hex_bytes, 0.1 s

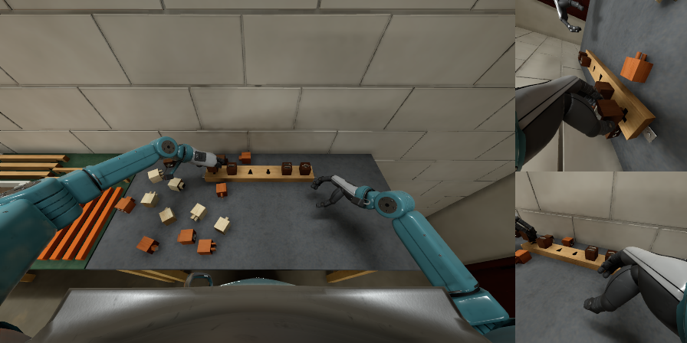R 214 539 307, -62 78 1, 0 -1 100, 59, tips 15 10 125, 21 83 125, 4 84 125. L -190 558 462, -1 87 49, -100 -1 1, 34, tips 15 -22 124, 21 -71 125, 4 -71 125. Base. Camera 641, 0 79 61, 100 0 0

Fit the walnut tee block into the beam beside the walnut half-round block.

800800800800800800618800800800800800800800800800805802810800800800CCC800800800800800800800800800800800800
